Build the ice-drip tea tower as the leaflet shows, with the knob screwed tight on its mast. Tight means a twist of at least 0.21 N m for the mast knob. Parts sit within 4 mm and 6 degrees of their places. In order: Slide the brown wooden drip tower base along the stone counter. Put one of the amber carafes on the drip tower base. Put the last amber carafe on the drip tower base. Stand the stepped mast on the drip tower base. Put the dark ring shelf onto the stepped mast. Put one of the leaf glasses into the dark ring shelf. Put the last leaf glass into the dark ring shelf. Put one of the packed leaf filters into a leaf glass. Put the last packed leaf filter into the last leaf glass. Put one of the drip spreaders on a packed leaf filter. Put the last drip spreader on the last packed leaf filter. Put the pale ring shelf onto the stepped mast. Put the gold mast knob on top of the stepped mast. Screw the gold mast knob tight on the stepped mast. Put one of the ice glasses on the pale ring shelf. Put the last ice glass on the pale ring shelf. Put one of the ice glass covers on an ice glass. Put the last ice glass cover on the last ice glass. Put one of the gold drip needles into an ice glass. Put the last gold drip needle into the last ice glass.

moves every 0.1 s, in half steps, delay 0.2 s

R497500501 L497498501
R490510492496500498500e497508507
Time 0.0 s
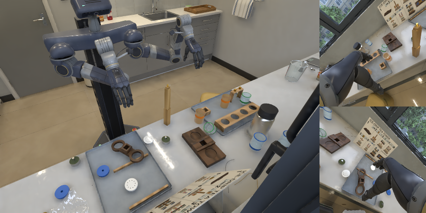C540 R459625413500600500553500415096t515488623i521606624m504606625r487607622l472604602e441639471 L547622491500600500447500585096t515512623i521394624m504394625r487393622l472396602e527636552

R481526479493500495500e493518517
R468546463490500492500e489530528 L496498500
R457566448485498489500e479548526
R449578440481498488500e464572509
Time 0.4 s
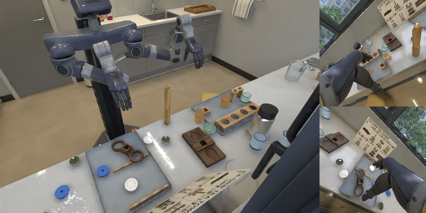C540 R456631408503600496553495415096t515488623i521606624m504606625r487607622l472604602e439643475 L547622491500600500447500585096t515512623i521394624m504394625r487393622l472396602e527636552

R446582437479500487500e453586498
R445582434478500486500e438594492
R448584433478500486500e424594490
R449582436479500487500
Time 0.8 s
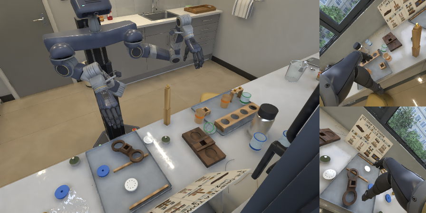C540 R445649394513597481552477418096t515488623i521606624m504606625r487607622l472604602e429660475 L547622491500600500447500585096t515512623i521394624m504394625r487393622l472396602e527636552

R449578440481500488500
R458564450485500489500
R470546464489500491500
R482528480492500494500
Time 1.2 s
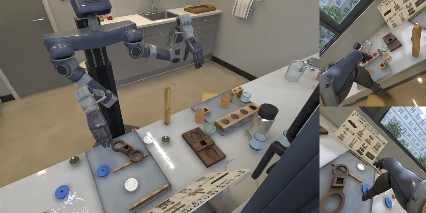C540 R435665380521592468550462422096t515488623i521606624m504606625r487607622l472604602e412676475 L546622491500600500447500585096t515512623i521394624m504394625r487393622l472396602e527636552

hold
hold
R497498501
hold
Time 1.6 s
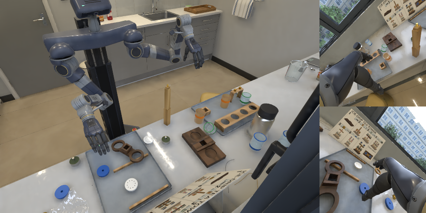C540 R433669377523591464549458424096t515488623i521606624m504606625r487607622l472604602e407679476 L547622491500600500447500585096t515512623i521394624m504394625r487393622l472396602e527636552

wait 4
R497498503
hold
R496500500
hold
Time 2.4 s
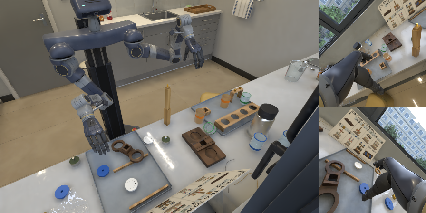C540 R433668378523591464549458424096t515488623i521606624m504606625r487607622l472604602e407679476 L547622491500600500447500585096t515512623i521394624m504394625r487393622l472396602e527636552

R497498501 L497496501
R497488501e506484500 L497486501e500488500
R497470501e506466500 L497470501e500472500
R497456501e505456498 L497456501e501460498
R497452501e507454494 L496450500e503454497
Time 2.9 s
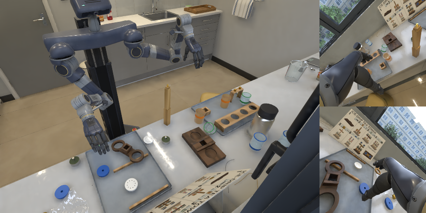C540 R433666378523591464549458424096t515488623i521606624m504606625r487607622l472604602e408676476 L547620491500600500448500585096t515512623i521394624m504394625r487393622l472396602e527633552

R497452501e507456494 L496452500e503454497
R498462499e501460498 L497462501e500462500
R496478498e491470505 L497476501e495478502
Re492486503
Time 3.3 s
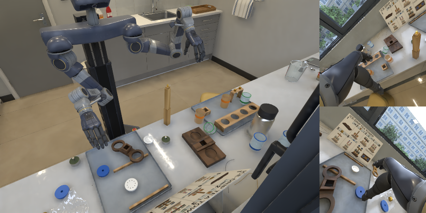C540 R433656378523591464549458424096t515488623i521606624m504606625r487607622l472604602e409666475 L547609491500600500447500585096t515512623i521394624m504394625r487393622l472396602e528623552

L496498500
hold
hold
R497498501
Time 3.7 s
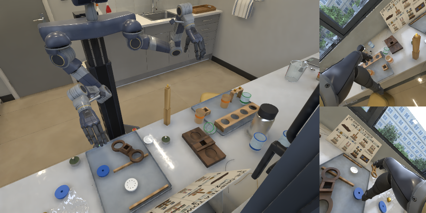C540 R433655377523591464549458424096t515488623i521606624m504606625r487607622l472604602e408665476 L546608491500600500447500585096t515512623i521394624m504394625r487393622l472396602e527622552

B501503499
B505511498
B510523495
B515535492
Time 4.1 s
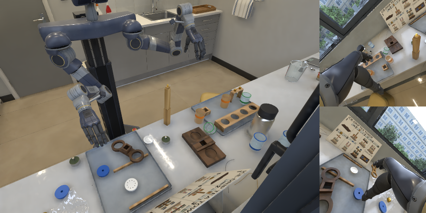C540 R433655378523591464549458424096t515488623i521606624m504606625r487607622l472604602e410665476 L547607491500600500448500585096t515512623i521394624m504394625r487393622l472396602e529622552

B519545490
B522551489
B524555488
B525556488
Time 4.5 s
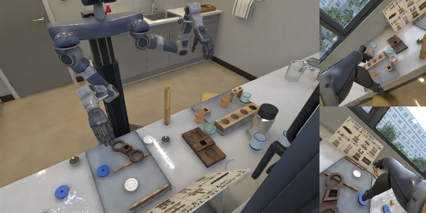C540 R447655379522591464547458423096t515488623i521606624m504606625r487607622l472604602e429665479 L564608490500600500450500586096t515512623i521394624m504394625r487393622l472396602e550622551

B524554488
B521549489
B518542491
B514532493
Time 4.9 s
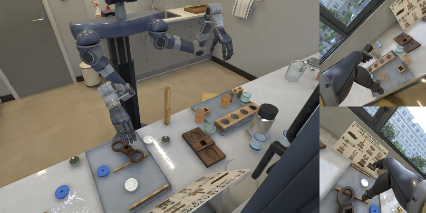C540 R469655381520591463544458421096t515488623i521606624m504606625r487607622l472604602e453665481 L590608488499600500453499588096t515512623i521394624m504394625r487393622l472396602e577622549

B509521495
B503509498
hold
hold
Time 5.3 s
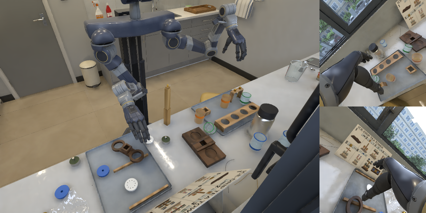C540 R480655382519591462543458420096t515488623i521606624m504606625r487607622l472604602e462665482 L603608486499600500455499589096t515512623i521394624m504394625r487393622l472396602e588622548

hold
hold
hold
hold
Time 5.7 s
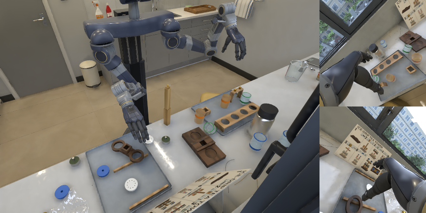C540 R478655382520591462542457420096t515488623i521606624m504606625r487607622l472604602e463665482 L601607486500600500455500589096t515512623i521394624m504394625r487393622l472396602e588622548

hold
hold
hold
hold
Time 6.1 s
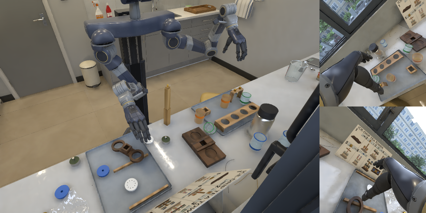C540 R479655382520591462543458420096t515488623i521606624m504606625r487607622l472604602e463665482 L602608486500600500455500589096t515512623i521394624m504394625r487393622l472396602e588622548

Lr500501500
Li501500500m501500500r500518501l500505503
Li502500500r500547490l503533506
Li502500500m502500500r502561461l507560489
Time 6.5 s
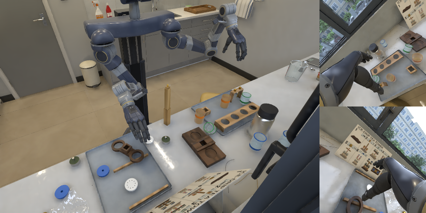C540 R479655382520591462543458420096t515488623i521606624m504606625r487607622l472604602e463665482 L602608486500600500455500589096t515512623i521394624m504394625r487395622l472396602e588622548

Lr503541450l507555459
Lr502515460l502526455
Ll500504473
Ll500499493
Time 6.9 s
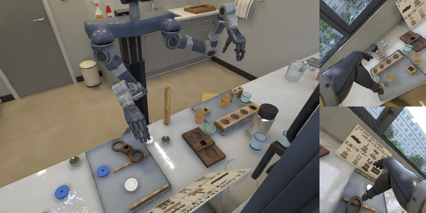C540 R479655382520591462543458420096t515488623i521606624m504606625r487607622l472604602e463665482 L602608486500600500455500589096t515512623i523394624m506394625r490459577l479462577e588622548

L496500498t500497501i500506501m500503500r500500498l501500496
L489512485t500489501i500508501m500511500e498500510
L478528465t500490501i500507500e496496520
L468544441t500495500i501504500m500505500e496490526
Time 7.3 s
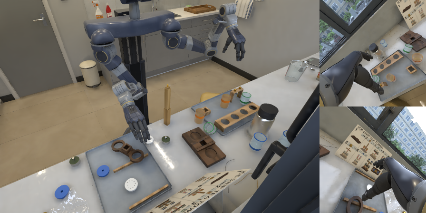C540 R479655382520591462543458420096t515488623i521606624m504606625r487607622l472604602e463665482 L602608486500600500455500589096t515510624i523399625m506396625r490460567l479461561e588622549

L459558422t500498500i500503500m500501500r500500499e499482519
L453568414t500499500i500501500m500501500e503496497
L453572409e506518464
L452572407e507528442
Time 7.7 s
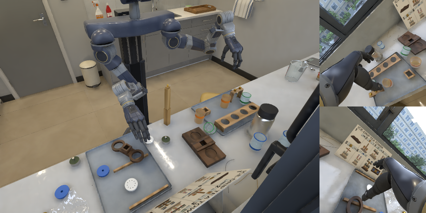C540 R479654382520591462543458420096t515488623i521606624m504606625r487607622l472604602e463665482 L595619472500600501455499589082t515502624i523405625m506404625r490460566l479461560e588620552

L451572408t500501500e503530434
L451572408e500532433
L451572408496500498500e492540425
L451572408
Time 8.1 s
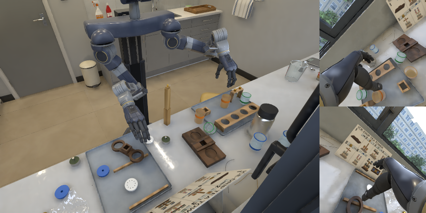C540 R479655382520591462543458420096t515488623i521606624m504606625r487607622l472604602e463665482 L585636452499600501455499589082t515502624i523405625m506405625r490460566l479461559e589626538

L451572408
L451572408
L451572408
L451572408
